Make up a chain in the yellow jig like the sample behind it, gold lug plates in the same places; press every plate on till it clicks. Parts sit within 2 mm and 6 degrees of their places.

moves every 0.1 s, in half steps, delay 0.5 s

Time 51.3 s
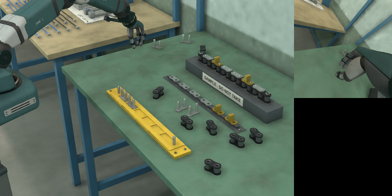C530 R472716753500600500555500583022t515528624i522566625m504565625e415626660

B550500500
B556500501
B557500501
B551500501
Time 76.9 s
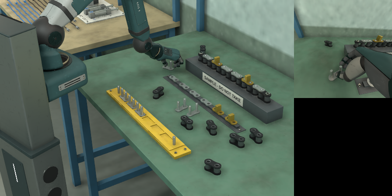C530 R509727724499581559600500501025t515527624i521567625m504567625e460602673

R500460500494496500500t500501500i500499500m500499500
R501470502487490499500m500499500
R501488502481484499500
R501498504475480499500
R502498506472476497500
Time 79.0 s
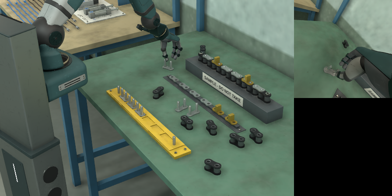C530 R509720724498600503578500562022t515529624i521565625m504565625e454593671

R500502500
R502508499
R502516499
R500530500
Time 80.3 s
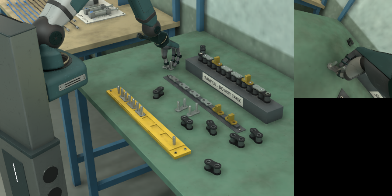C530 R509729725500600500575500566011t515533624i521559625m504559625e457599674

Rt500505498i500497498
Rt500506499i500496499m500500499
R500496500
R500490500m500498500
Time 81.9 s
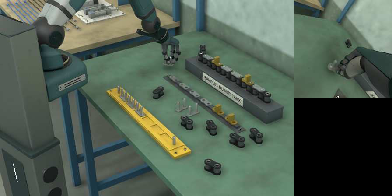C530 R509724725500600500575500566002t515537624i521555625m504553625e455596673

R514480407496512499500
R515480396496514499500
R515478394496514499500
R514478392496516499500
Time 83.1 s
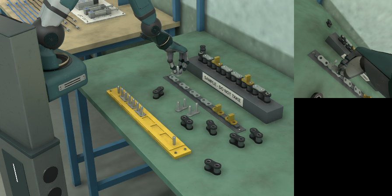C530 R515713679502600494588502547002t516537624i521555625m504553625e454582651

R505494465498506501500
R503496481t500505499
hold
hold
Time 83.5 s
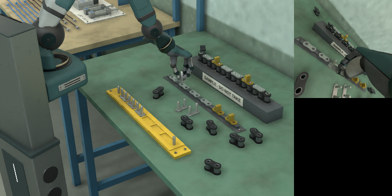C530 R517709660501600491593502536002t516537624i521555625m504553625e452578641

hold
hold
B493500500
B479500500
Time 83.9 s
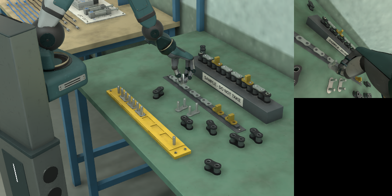C530 R518708653501599490594503533002t515537624i521555625m504553625e451577638

B464500500
B452500500
B443500500
B439500499
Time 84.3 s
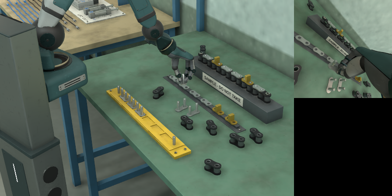C530 R518708653501599489594503533002t515537624i521555625m504553625e450577637

B438500499
B441500500
B448500500
B460500500
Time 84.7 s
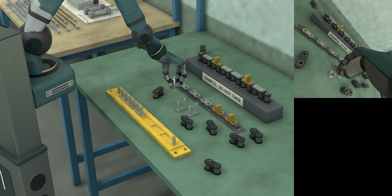C530 R505708640501599489594503533002t515537624i521555625m504553625e438577624

B474500500
B488500500
hold
hold
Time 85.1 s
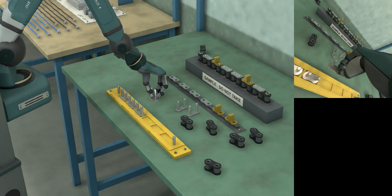C530 R490708624501599490594502533002t515537624i521555625m504553625e424577610

hold
hold
R501506498
R503516497
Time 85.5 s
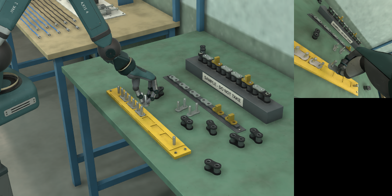C530 R483708617501599490594502533002t515537624i521555625m504553625e416577601

R507530494500502500500
R509540489500504500500
R509540489
R508534492500502500500
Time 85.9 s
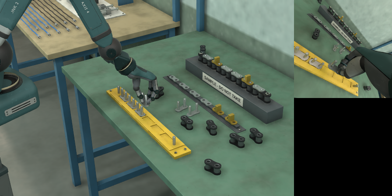C530 R483708617501599490594502533002t515537624i521555625m504553625e416577601

R505522497t499506498
R501516498
R500508500
R500506500
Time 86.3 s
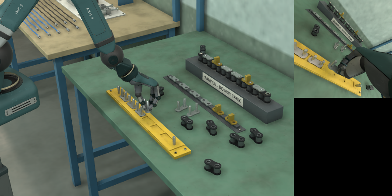C530 R485715616501599490595503531002t515537624i521555625m504553625e421581602

hold
R500502500
hold
hold
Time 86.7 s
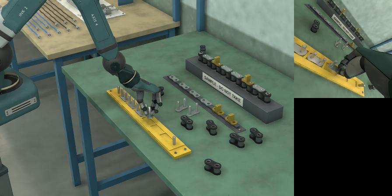C530 R486720615501599489595503531002t515537624i521555625m504554625e426584602

hold
R500502500501500502500
R500506500499502504500
R499510498500502508500
R499512498500502508500
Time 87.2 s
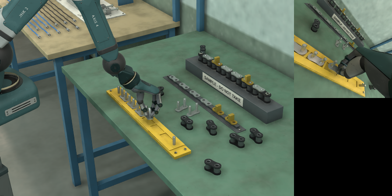C530 R486720615501599489595503531002t515537624i521555625m504554625e427585602

R498512499
R498510501501500502500
R501504504
R504502507500498500500
R504504507499498498500
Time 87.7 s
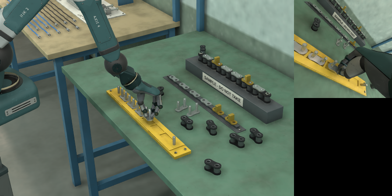C530 R486722615497599489595506530002t515537624i521555625m504554625e427586602

R499506504501498496500
R499506502500498494500
R499506502500498492500
R501504502500498492500t502505498
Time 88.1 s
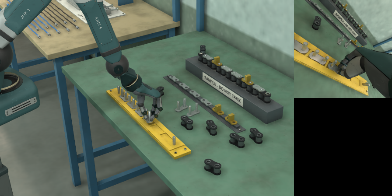C530 R486724615495599489595508530002t515537624i521555625m504554625e429587602

R501504502500498492500
R498504499501498487500
R495506497502498483500t501504499i500498500m500498499
R495502497t500501500i500499500m500499500
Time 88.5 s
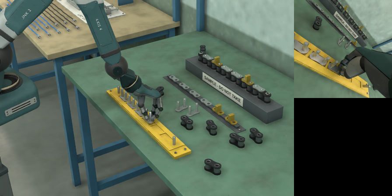C530 R486725616499599489595505531002t514538624i521554625m504554626e430588603

Rt499499500i500501500m500501500
R500498500t499497500i500504500m500503500
R500498500t499495500i500506500m500505500
Rt500491500i500511500m500511499
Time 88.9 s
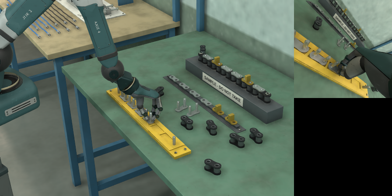C530 R486726615508599490594495533002t515537624i521553625m504555626e431590603

Rt501494500m500509499
Ri500505500m500505499
Rm500501500
R500498500
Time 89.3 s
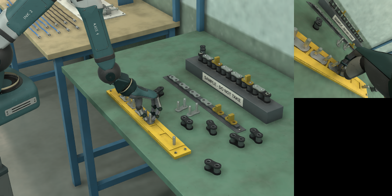C530 R486725615510599490594494533007t514535624i521556625m504557626e431590603

R500490500
R500478500t500494500i500507500m500506500
R502458501499500498500t500482500i500519500m500518500
R507442504501500498500t500480500i500520500m500519500
R525446516506502492500
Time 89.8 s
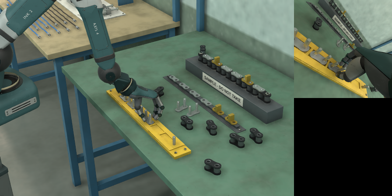C530 R486725615510599490594494533022t515529624i521565625m504566625e431590603

R545462527510504485500
R569484541515504479500
R584498552518504474500
R590508556519504472500
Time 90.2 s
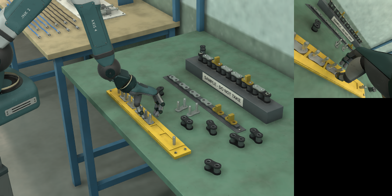C530 R486719616511599490594493533045t515518624i521577625m504577625e425584602

R587510555519502470500
R578510551517500472500
R565510542515500477500
R545508529510500483500
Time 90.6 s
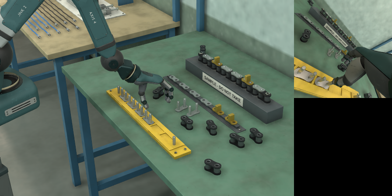C530 R498712622522598498594480529064t515507624i521586625m504586625e428587605

R528508517505500488500
R513504509
R503502503501500498500
hold
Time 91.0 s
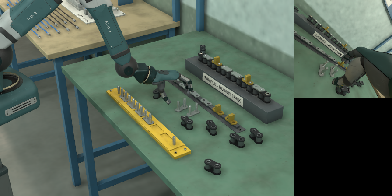C530 R514714632538592508589462525064t515507624i521586625m504586625e435595609

hold
R500508500
R500516500
R500530500
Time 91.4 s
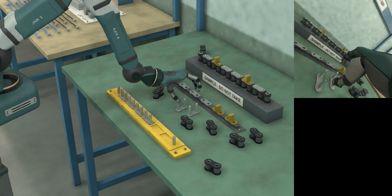C530 R521715637545588512585453523064t515507624i521586625m504586625e439602611

R500540500
R500540500
R498532501
R497518505
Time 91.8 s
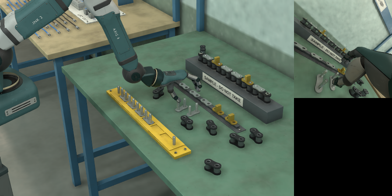C530 R521716637546588512585453523064t515507624i521586625m504586625e439602611

R497506511500498500500
R491500519500496500500
R484500525500494500500
R481500530500494500500
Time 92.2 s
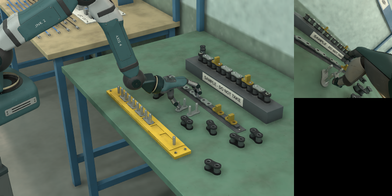C530 R521723637545588512585453523064t515507624i521586625m504586625e442608612

R486500533500494500500
R490500534500494500500
R495500535500494500500
R499500535500494500500
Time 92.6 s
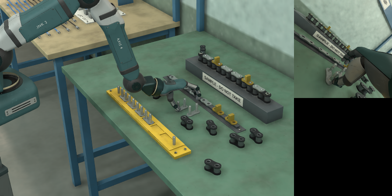C530 R520725639545588513585453524064t515507624i521586625m504586625e443609613

R503500534500494500500
R506500531500494500500
R511498532
R516500529500496500500
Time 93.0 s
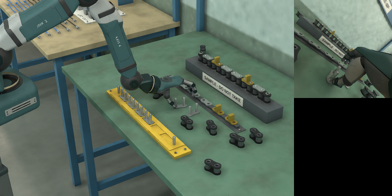C530 R517725646545588515583453528064t515507624i521586625m504586625e442609617

R517500524
R510500514
hold
R499498496
